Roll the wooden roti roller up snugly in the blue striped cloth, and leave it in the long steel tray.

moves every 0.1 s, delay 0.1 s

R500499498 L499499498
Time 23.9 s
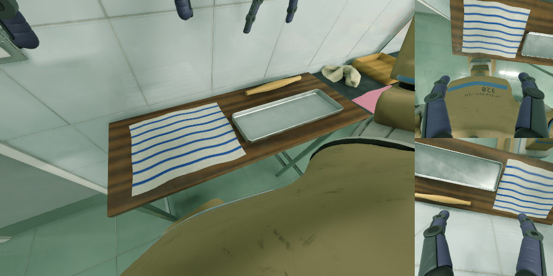C556 R540529361500600500414500449126t500426646i500574647e552471303 L477509293500600500586500551126t500575646i500426647e450473234

R500496498e500497499 L499497498
R500490498e499489495 L500491498e499494504
R499482497e499481493 L500483497e498487504
R499475498e502478497 L500475497e498483506
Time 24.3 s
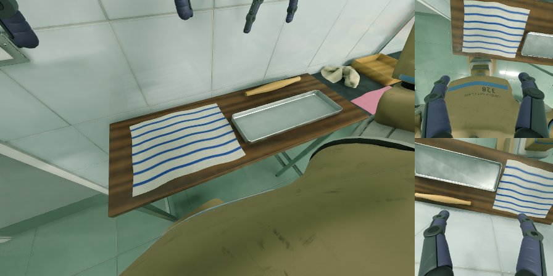C556 R540529361500600499414500450126t500426646i500574647e552471302 L477509293500600500586500551126t500575646i500426647e450474234

R499471498e504480504 L499471498e499483508
R500471499e504481506 L499472499e500483508
R500474499e502480504 L500475499e500481505
R500476498e501480503 L500477497e499481504
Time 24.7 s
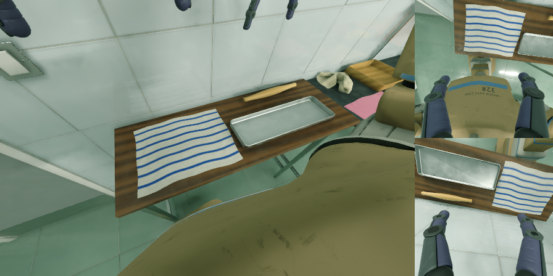C556 R539527362500600500414500449126t500426646i500574647e553472302 L476507293500600500586500551126t500575646i500426647e449476237

R499476498e501480503 L499477497e499480504
R499477498e500479503 L499477497e499480503
R499482498e498480503 L499482498e498479502
R500488498e497486503 L499489498e497486502
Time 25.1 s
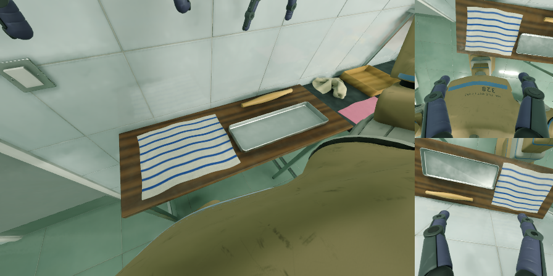C556 R539528363500600500414500449126t500426646i500574647e553472303 L476508294500600500586500551126t500575646i500426647e449476238

hold
hold
hold
hold
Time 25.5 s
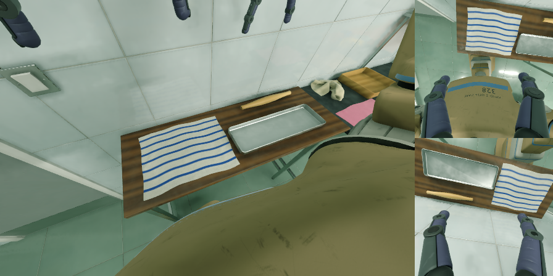C556 R539530363500600500414500449126t500426646i500574647e552471303 L476509294500600500586500551126t500575646i500426647e448475238

hold
B499498500
R499498498 B497489500
B495477501
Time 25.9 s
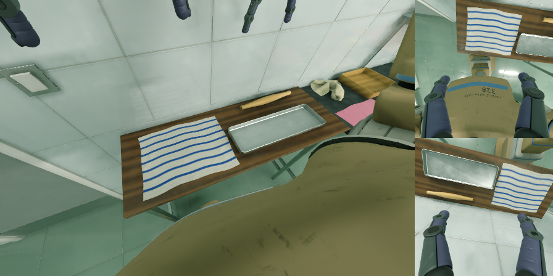C556 R539529363500600500414500450126t500426646i500574647e552471303 L476509294500600500586500551126t500575646i500426647e448475238

B492466501
B490459501
B489455501
B489457501
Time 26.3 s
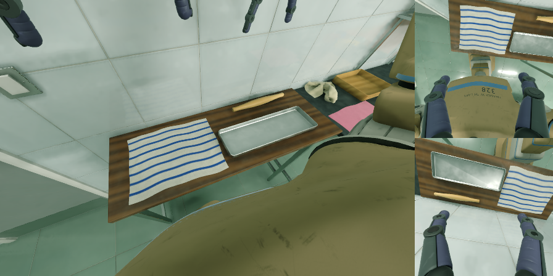C556 R539529363500600500414500450126t500426646i500574647e550471302 L476509294500600500586500551126t500575646i500426647e446475237

B491462500
B493473500
B496485500
hold
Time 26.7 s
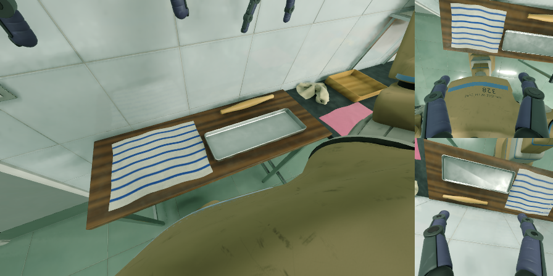C556 R538530362500600499414499449126t500426646i500574647e549471302 L475509294500600500586501551126t500575646i500426647e445475237

hold
hold
hold
hold
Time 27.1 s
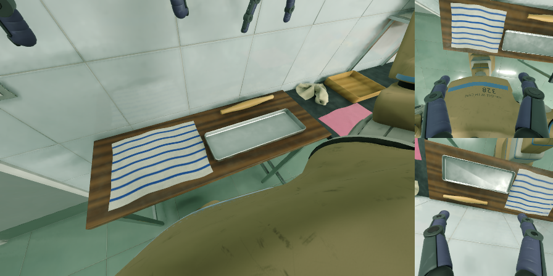C556 R539529363500600500414500449126t500426646i500574647e552471303 L476509294500600500586500551126t500575646i500426647e448475238

hold
hold
hold
hold
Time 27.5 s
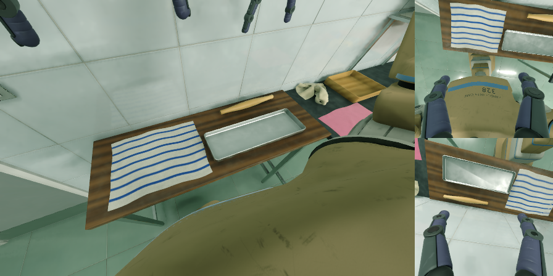C556 R539529363500600500414500449126t500426646i500574647e552471303 L476509294500600500586500551126t500575646i500426647e448475238

hold
R504507503501490498500t500506500i500493500
R507517509503479496500t500512500i500488500
R510529516505467494500t500511500i500489500
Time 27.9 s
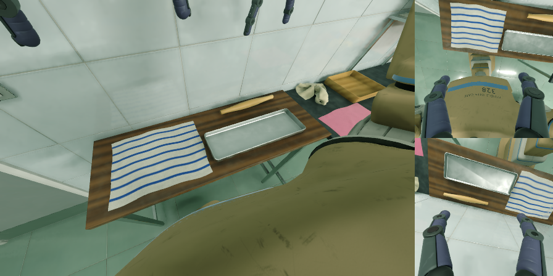C556 R540532364502600501419502441124t500429646i500570647e551471304 L476509294500600500586500551126t500575646i500426647e448475238

R513536521506458492500t500509499i500490499e452521511
R516539523507453491500t500507500i500489500e454524509
R518541524508451491500t500506500i500489500e460528511
R519542525509449491500t500506500i500488500e467533516
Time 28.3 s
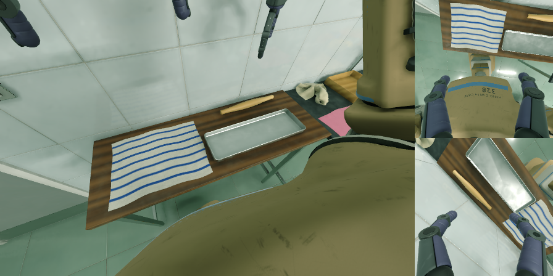C556 R546548374508599512468514406097t500442646i500556647e534479308 L476509294500600500586500551126t500575646i500426647e448475238

R519542525509449490500t500506500i500489500e477533520
R520541524508450489500t500507500i500489500
R521540523507451489500t500508500i500495500
R524536520505452487500t500508500i500495500
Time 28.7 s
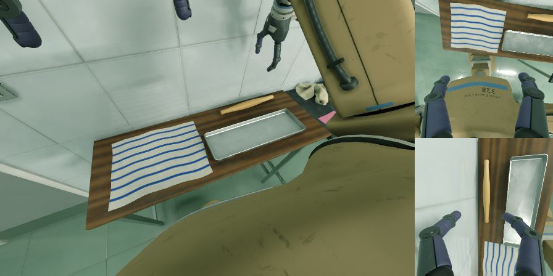C556 R554566385506596529541523412077t500449646i500543647e523492316 L476509294500600500586500551126t500575646i500426647e448475238

R527531517503453483500t500508500i500496500
R530525512500454479500t500508500
R532521509499455476500t500504500i500488499
R533517506498456474500t500503500i500499500
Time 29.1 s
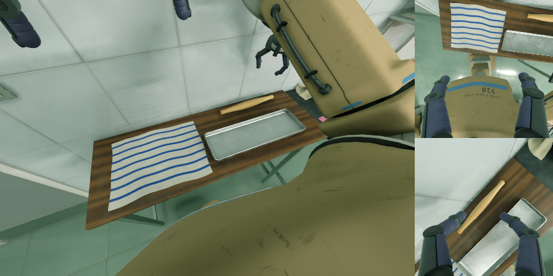C556 R566579393509593535591506460063t500459646i500539647e526505326 L476509294500600500586500551126t500575646i500426647e448475237

R534516505498456472500t500509499i500487498
R535515505498457472500t500501500i500505500
R536515504498457472500
R535514504498458473500
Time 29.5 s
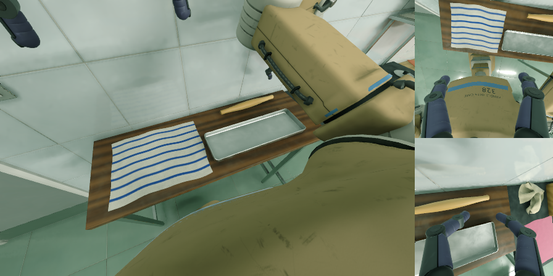C556 R581586396521589541592468522052t500464646i500532646e526518331 L476509294500600500586500551126t500575646i500426647e448475237

R535515504498457472500t500499500
R535515504498457471500i500501500
R534514504497458472500
R531513504496459471500
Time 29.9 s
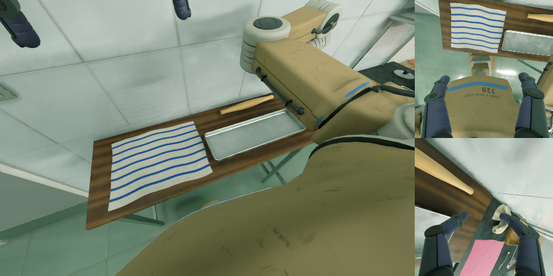C556 R596593399526581553544441568060t500462646i500538646e530533335 L476509294500600500586500551126t500575646i500426647e448475237

R526511503495459470500e518531504
R518510502493460468500e512530500
R512508502492462467500e507535496
R507506501491464466500e506552488
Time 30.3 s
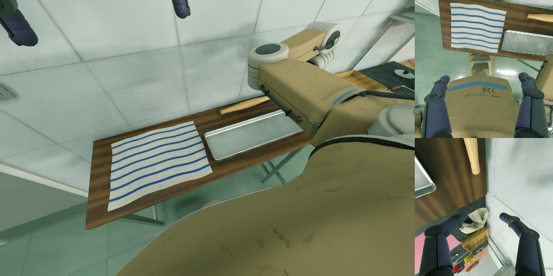C556 R606598401527574561472445579060t500462646i500538646e537546336 L476509294500600500586500551126t500575646i500426647e447475237

R503505500490465464500e511565480
R501505500490465464500e518572471
R500505501491466465500e528568465
R500505500490465464500e535562460
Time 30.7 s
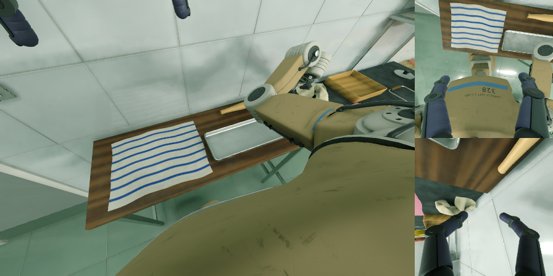C556 R608601402531569565417486554060t500462646i500538646e542570329 L476509294500600500586500551126t500575646i500426647e448475237

R500506500490465464500e538552457
R500505500491465464500e536540458
R499504500491465464500e534529462
R498502500491466464500e533520468
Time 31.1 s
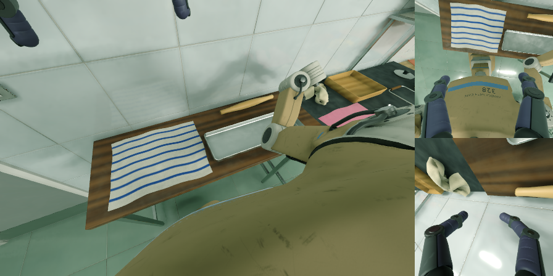C556 R608604403531564570408539506060t500462646i500538646e558593312 L476509294500600500586500551126t500575646i500426647e447475238

R496501500491465463500e537512471
R493499499491466464500e540505476
R490498497491466464500e541498481
R486497496490466464500e541493486
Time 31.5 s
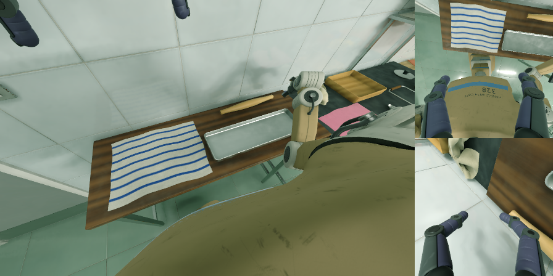C556 R606606403529559575450576459060t500462646i500538646e575598299 L476509294500600500586500551126t500575646i500426647e447475238

R484495497490467464500e542486491
R483494497490467463500e545478495
R482494496489466463500e547470500
R482495496489467464500e543465506
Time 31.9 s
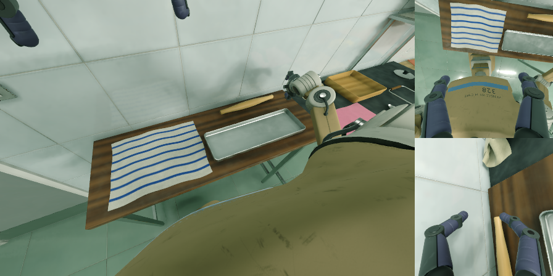C556 R599606402524558578519576438060t500462646i500538646e594593293 L475509294500600500586500551126t500575646i500426647e447475238

R482495496489467463500e541455512
R481494496489466463500e537447517
R480495496488467465500e529441524
R476499496484473475500e510450535
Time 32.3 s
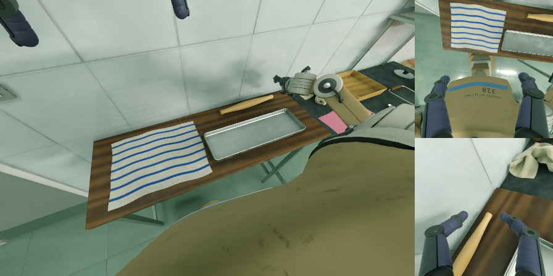C556 R592605400519559578579537452060t500462646i500538646e611575297 L475509294500600500586500551126t500575646i500426647e447475238

R473500495480479484500e489473540
R475500495479487494500e471494540
R474502495479499507500e464499540
R473503496480509518500e471484537
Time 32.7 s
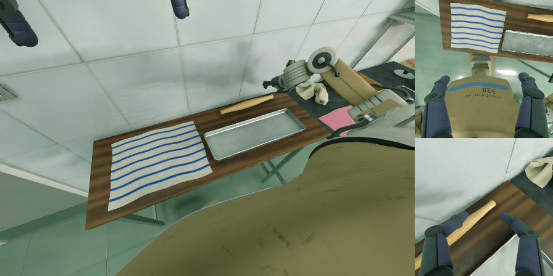C556 R582607398513576564595510469060t500462646i500538646e609562311 L475509294500600500586500551126t500575646i500426647e447475238

R473505496479515524500e479467533
R475507495475521529500e479462530
R474508494473524532500e474470527
R474508495476523530500e471480523
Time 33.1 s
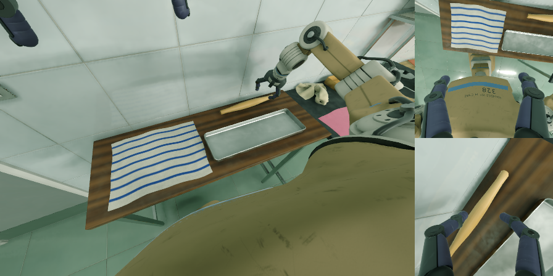C556 R570612396494594534576527441060t500462646i500538646e600552325 L476509294500600500586500551126t500575646i500426647e447475237

R476508495478520527500e465485521
R481505496483516521500e465486519
R488503496490510513500e472490514
R492502496494507509500e473492512
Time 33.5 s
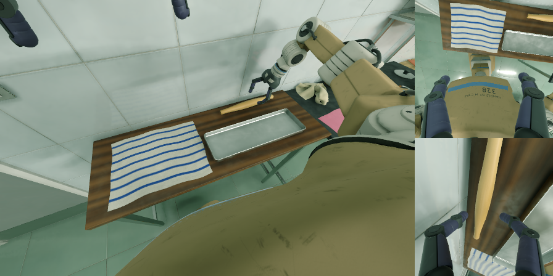C556 R561615395467593512547528416060t500462646i500538646e587544333 L476509294500600500586500551126t500575646i500426647e447475237

R493502495494506508500e472491511
R495499496496504505500e478492508
Re490496503
R500498496
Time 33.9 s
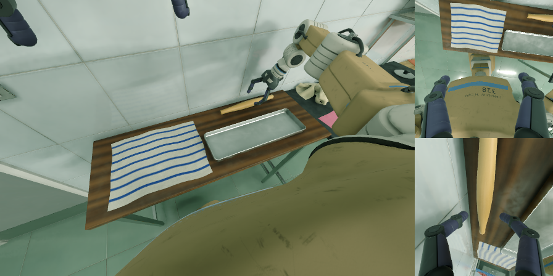C556 R558616395459591509538526411060t500462646i500538646e577541337 L476509294500600500586500551126t500575646i500426647e447475237

hold
hold
hold
hold
R497508499500501500500
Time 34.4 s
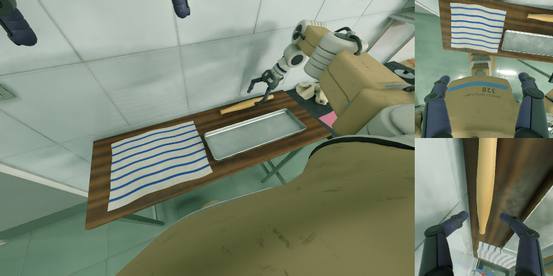C556 R559616395459591509538526411060t500462646i500538646e577540338 L476509294500600500586500551126t500575646i500426647e447475237

R495518502
R494524503
R495523503
R497522503
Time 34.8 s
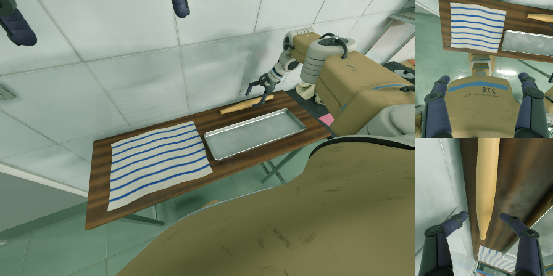C556 R557623397459591509538526411060t500462646i500538646e573544338 L476509294500600500586500551126t500575646i500426647e447475237

R498518501
R499510499
hold
Rt500506500i500495501
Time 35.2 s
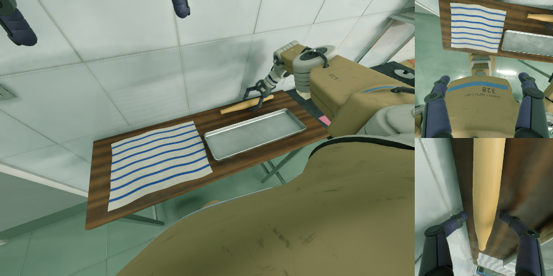C556 R556630398459591508538525411059t500462646i500537646e570549338 L476509294500600500586500551126t500575646i500426647e447475238

Rt500512500i500489501
Rt500512500i500489501
Rt500511500i500489501
Rt500505499i500494499
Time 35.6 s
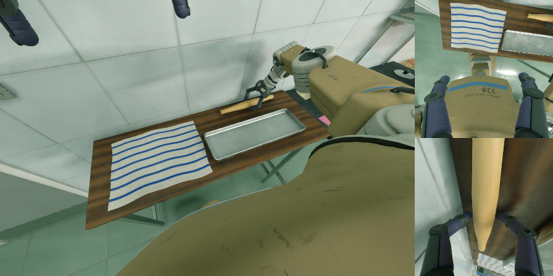C556 R556631398459591508538525411041t500471646i500529646e570549338 L476509294500600500586500551126t500575646i500426647e448475238

Rt500515495i500478493
Rt500526488i500463482
Rt500528487i500461480
Rt500521492i500469488
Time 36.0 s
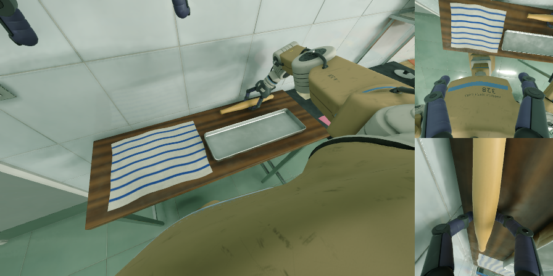C556 R556631398459591508538525411033t500475646i500525646e570549338 L476509294500600500586500551126t500575646i500426647e447475238

Rt500513496i500478493
Rt500511496i500480494
hold
Rt500513496i500481494
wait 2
Le503500501
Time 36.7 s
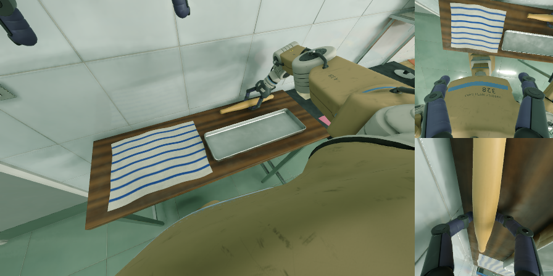C556 R556631398459591509538526411034t500475645i500525646e570549338 L476509294500600500586500551126t500575646i500426647e447475237

Le506498497
Le508498495
Le509500496
Le510501498
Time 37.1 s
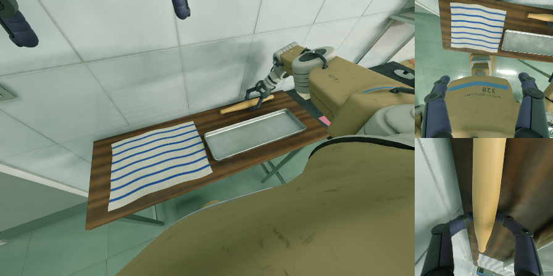C556 R556631398459591509538526411034t500475645i500525646e570549338 L476509293500600499586500551126t500575646i500426647e449474235

hold
R499497497e507497499
Re512494499 L498500497t500497500i500504500
R496488495 L495508496t500488500i500512500
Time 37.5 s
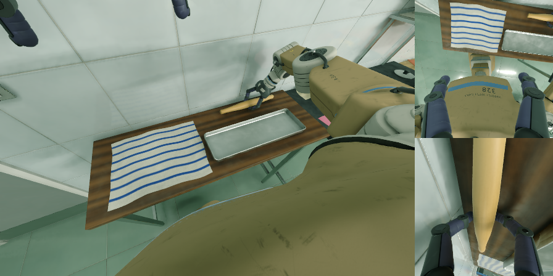C556 R556631398459591509538526411034t500475645i500525646e572549338 L476509294500600500586500551126t500575646i500426647e451473234

R493476492 L490519493501501500500t500488500i500512500
R484465488500500500500t500516495i500476492 L484532490502502501500t500490500i500511500
R476459482t500519493i500472489 L479541488502502501500t500493500i500511500
R467467477499500500500t500522491i500467486 L479544489502502500500t500494500i500511500
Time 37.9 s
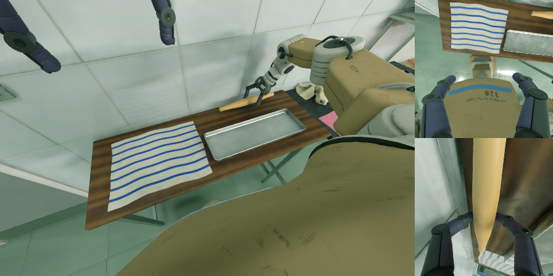C556 R553624397459591509537526411034t500475645i500525646e581541336 L472517292499600501587500549107t500562646i500439647e448469227

R461483475t500525490i500463483 L479543490502502500500t500495500i500511500e493495489
R456495474498500500500t500528488i500460480 L479543490502502501500t500494500i500511500e490497494
R452497472498500500500t500529487i500458478 L477546489502502502500t500493500i500511500e484498499
R450497471498501500500 L477548488503502502500t500492500i500509500e479500505
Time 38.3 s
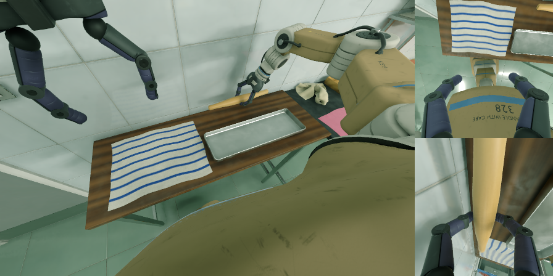C556 R538616388460591508537525410032t500476645i500525646e588538334 L463536289499600503588499547087t500555646i500452647e445466222

R450498470 L477548488503502501500t500492500i500505500e474503510
R451498470498500500500 L477548488502502501500t500492500i500503500e471508516
R452497471498500500500 L478547489502502501500t500492500e469512521
R452498472498501500500 L478547489503502502500t500497499i500512498e466516525
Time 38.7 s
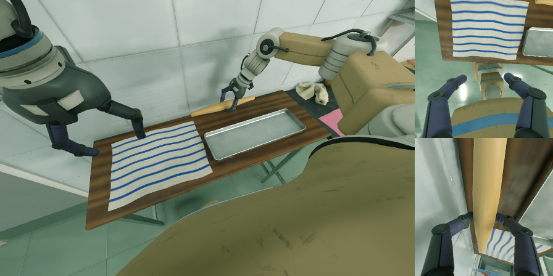C556 R517615377460592507536522409032t500476645i500525645e584540336 L454557285498600506590499544069t500545646i500460647e434467225

R451497471498501500500 L477548489503502502500t500497500i500501500e463521528
R452498470 L477548489502502501500t500491499i500512498e467524527
R453498468499500499500 L477548489502502501500t500499500i500495500e476524524
R454499466499501499500 L478548488503503501500t500501500i500495500e483523522
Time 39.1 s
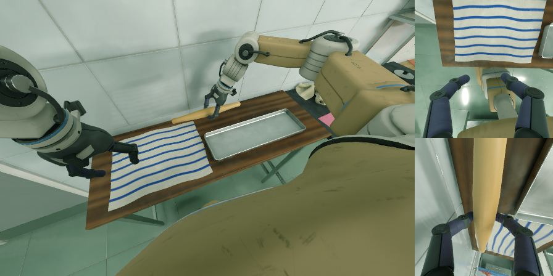C556 R497616365461592505535520409032t500476645i500525645e573542339 L444578281496600509591499541057t500539646i500466646e419475235

R457500465499501500500 L478547489503503501500e479528523
R460502462 L478547489503502501500e469539525
R462502461499500500500 L478547489503502501500e462550523
R463503457 L477547489503502501500e459557517
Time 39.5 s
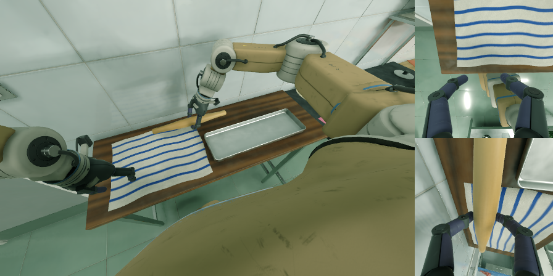C556 R479617351462592504534518408032t500476645i500525645e558544340 L435599277496599512593499538062t500539646i500461646e409488245

R465505454 L477548489502502502500e459564511
R469506453e464505493 L480542490502502502500e465557503
R472506452 L484534492e474547498
R474506451 L490521495502500501500e483530496
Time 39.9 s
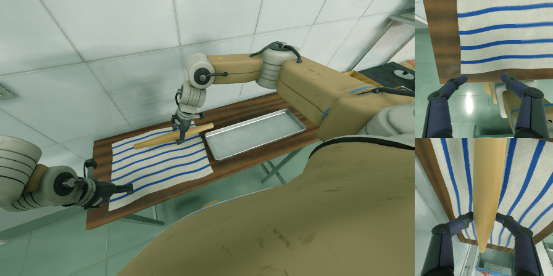C556 R465619333462592504534518408032t500476645i500525645e543546338 L426618273495599515594500535062t500540646i500461646e394511249

R475507452 L496507497e492513497
R478506458
R483504466
R490502478
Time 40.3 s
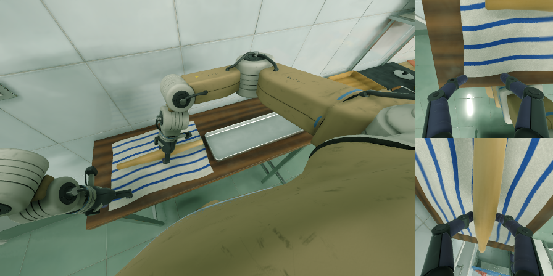C556 R454623313462592504534518408032t500476645i500525645e528549332 L423624272494598516594500535062t500540646i500461646e389519248

R496500490
L502499500
hold
hold
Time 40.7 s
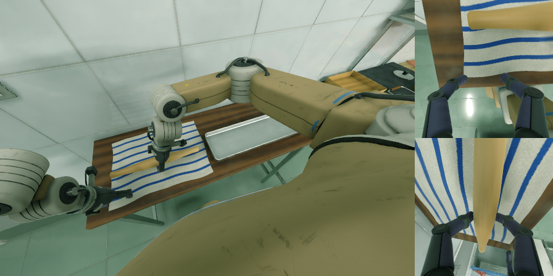C556 R450624308462592504534518408032t500476645i500525645e524550329 L423624272494598516594500535062t500540646i500461646e389519249

hold
hold
R502497499 L502497499
hold
R502497499
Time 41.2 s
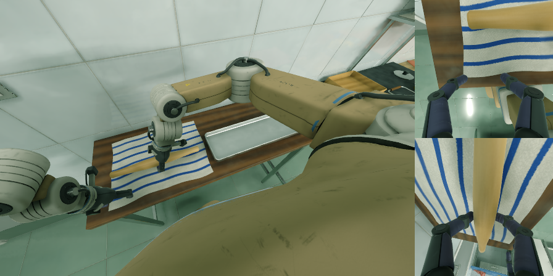C556 R451624308462592503534518408032t500476645i500525645e524550329 L424624272494598516594500535062t500540646i500461646e390519249

hold
hold
R502503501 L501505499
R502508502 L501512500
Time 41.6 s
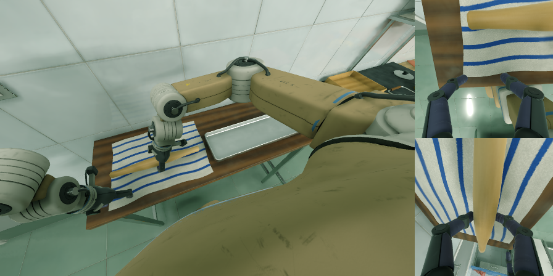C556 R451623308462592503534518408032t500476645i500525645e524550329 L424624272494598517594500535062t500540646i500461646e390519249

R501511503 L501516501e496520501
R501511504 L501517500e494525499
R501511503 L501516500e495524499
R502510502t500522492i500467485 L501514500e499516501
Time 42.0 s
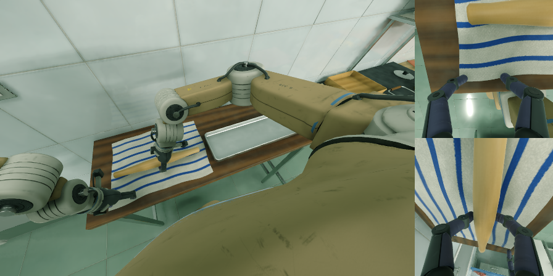C556 R451629310462592503534518408032t500476645i500525645e525553329 L424631272494599516594500535062t500540646i500461646e389526249

R502505501t500508498i500488497 L501508499
Rt500499500i500501500 L501505499
R500498500t500497500i500503500 Li500501501
Rt500495500i500504500
